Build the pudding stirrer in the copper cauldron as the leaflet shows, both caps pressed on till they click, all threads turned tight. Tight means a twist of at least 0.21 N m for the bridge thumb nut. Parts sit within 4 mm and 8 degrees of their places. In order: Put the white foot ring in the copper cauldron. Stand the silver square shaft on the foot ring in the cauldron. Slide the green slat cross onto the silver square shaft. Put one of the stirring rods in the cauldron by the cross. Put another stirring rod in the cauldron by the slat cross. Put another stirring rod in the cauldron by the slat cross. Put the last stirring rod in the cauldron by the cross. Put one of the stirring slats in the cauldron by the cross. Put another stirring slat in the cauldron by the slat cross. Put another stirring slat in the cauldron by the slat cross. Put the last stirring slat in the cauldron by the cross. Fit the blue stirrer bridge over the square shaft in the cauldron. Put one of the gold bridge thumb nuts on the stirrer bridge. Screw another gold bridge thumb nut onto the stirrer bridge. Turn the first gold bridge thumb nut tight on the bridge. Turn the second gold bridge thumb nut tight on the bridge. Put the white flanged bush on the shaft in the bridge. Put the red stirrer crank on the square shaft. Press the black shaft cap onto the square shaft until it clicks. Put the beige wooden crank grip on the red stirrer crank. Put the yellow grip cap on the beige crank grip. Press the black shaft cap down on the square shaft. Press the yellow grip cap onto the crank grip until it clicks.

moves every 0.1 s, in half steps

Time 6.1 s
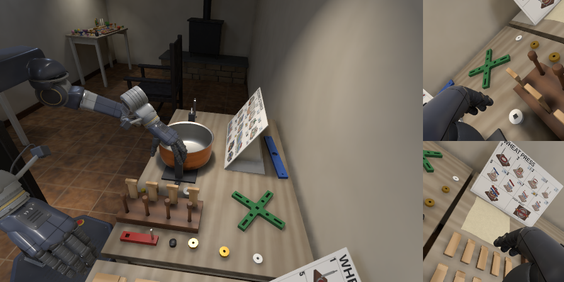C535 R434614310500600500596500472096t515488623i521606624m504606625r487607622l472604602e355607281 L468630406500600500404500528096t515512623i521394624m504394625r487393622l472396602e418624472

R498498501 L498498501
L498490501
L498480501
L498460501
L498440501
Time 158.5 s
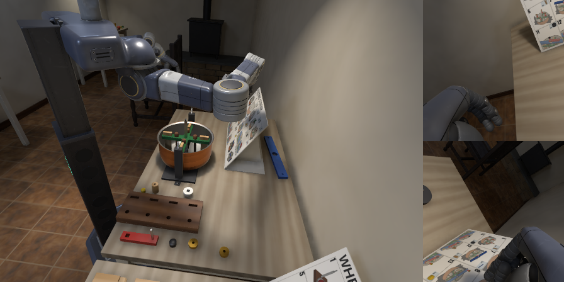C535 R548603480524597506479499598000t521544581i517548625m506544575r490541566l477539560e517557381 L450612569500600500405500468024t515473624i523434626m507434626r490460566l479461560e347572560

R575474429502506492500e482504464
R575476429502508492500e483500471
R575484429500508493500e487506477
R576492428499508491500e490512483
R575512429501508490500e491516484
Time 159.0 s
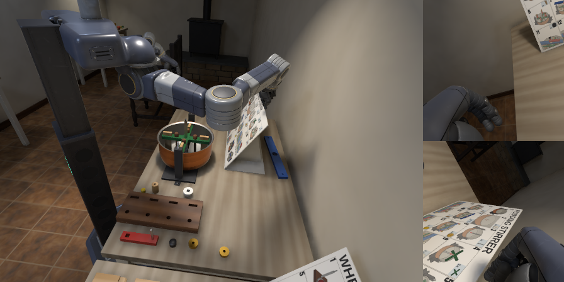C535 R569599460532595505486499599000t521544581i517548625m506544575r490541566l477539560e512559372 L450612569500600500405500468024t515473624i523434626m507434626r490460566l479461560e347572560

R570534430501508490500
R562552436499508491500
R558566444499508491500
R553578451501508490500e496544500
R546584455501508490500e494544501
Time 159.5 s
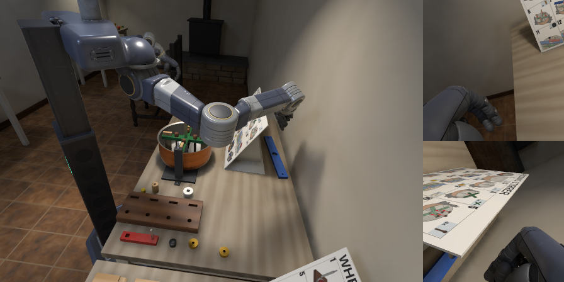C535 R586617444540592504493499600000t521544581i517548625m506544575r490541566l477539560e510570370 L450612569500600500405500468024t515473624i523434626m507434626r490460566l479461560e348572560

R536590463499508491500e491552505
R527596471499508491500e491556508
R523600475499506491500e488558511
R521600476499506491500e488558516
R519598480499508491500e489556520
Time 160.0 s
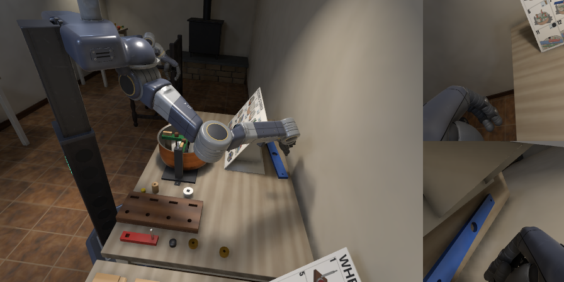C535 R594641436546589501499500600000t521544581i517548625m506544575r490541566l477539560e507585372 L450612569500600500405500468024t515473624i523434626m507434626r490460566l479461560e348572560

R516596484499508491500e489554525
R508576491e493542525
R501550495501502497500e498528520
R499524498
hold
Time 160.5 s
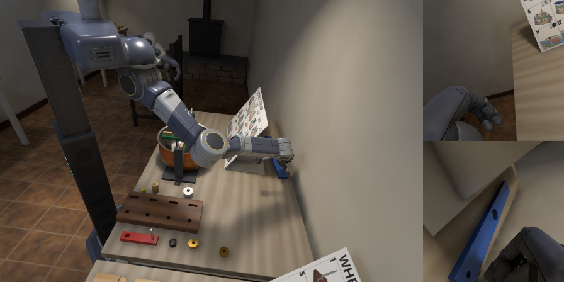C535 R596660434550587499503500600000t521544581i517548625m506544575r490541566l477539560e505595377 L450612569500600500405500468024t515473624i523434626m507434626r490460566l479461560e348572560

hold
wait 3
R498496501
hold
hold
hold
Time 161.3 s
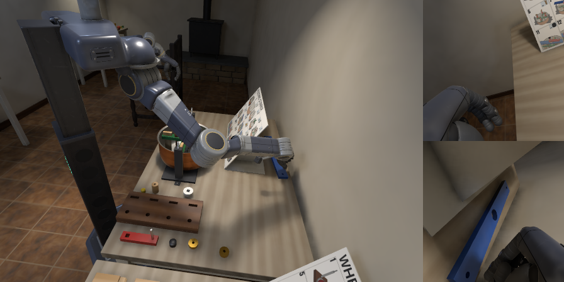C535 R596659434550587499503500600000t521544581i517548625m506544575r490541566l477539560e505595377 L450612569500600500405500468024t515473624i523434626m507434626r490460566l479461560e348572560

R496508500
R495520499
R494528497
R494530497
R495524499
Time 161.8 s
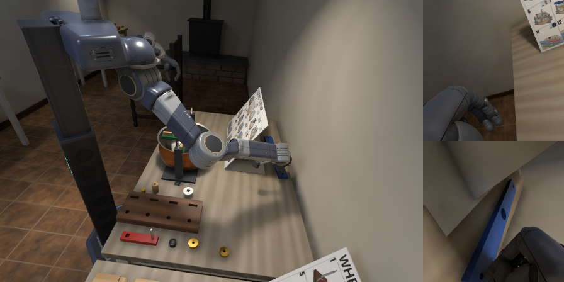C535 R595666434550587499503499600000t521544581i517548625m506544575r490541566l477539560e504599379 L450612569500600500405500468024t515473624i523434626m507434626r490460566l479461560e348572560

R496514498
R493510488i500499500
R490510475i500499500
R487512466i500498499
R486504460
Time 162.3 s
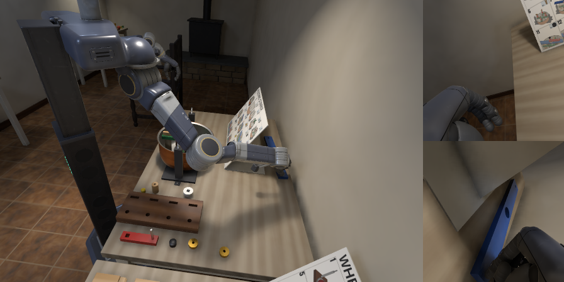C535 R594666430550586500502499600000t521544581i516552626m506544575r490541566l477539560e502600378 L450612569500600500405500468024t515473624i523434626m507434626r490460566l479461560e348572560

R482506448e482500473
R479506440498500501500i501492498
R479506436i502489497
R479506436i502489497
R479506436i501491497
